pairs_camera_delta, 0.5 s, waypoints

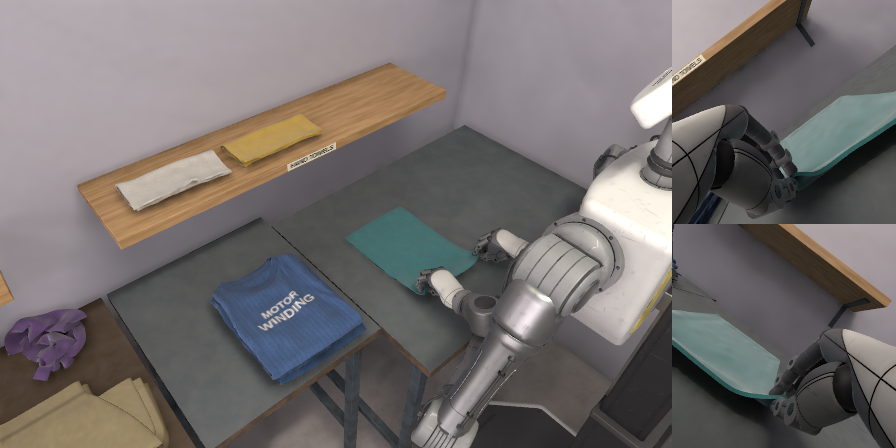R 427 90 1530, -39 36 85, -59 -81 8, 0, tips 19 50 133, 26 63 136, 7 54 133, -11 53 131. L 259 178 1442, -30 31 90, 45 88 -15, 0, tips 18 -46 132, 24 -64 135, 6 -62 135, -11 -57 131. Base. Camera 1139, 0 -74 -67

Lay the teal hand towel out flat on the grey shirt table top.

R: position x=+31 y=+37 z=-20 rotation rx=+0.5 ry=+0.0 rz=+0.0 thumb thumb_x=+1 thumb_y=+15 thumb_z=-7 index index_x=-3 index_y=-16 index_z=-6 middle middle_x=+0 middle_y=-2 middle_z=-1 | L: position x=+32 y=+36 z=-21 rotation rx=+0.4 ry=+0.0 rz=+0.0 grip=-1 thumb thumb_x=+1 thumb_y=-13 thumb_z=-5 index index_x=-2 index_y=+13 index_z=-5 middle middle_x=+0 middle_y=+7 middle_z=-3 ring ring_x=+0 ring_y=+0 ring_z=+0 | base forward=+0 left=+0 turn_left=+0.0
